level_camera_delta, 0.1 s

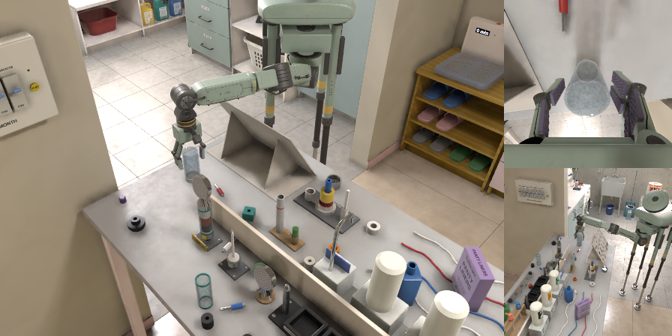R -223 972 1233, 0 100 0, -84 -1 -54, 78. Base. Camera 1944, -1 64 77, 100 1 0

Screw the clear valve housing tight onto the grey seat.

R500499500500500500471 B500500500
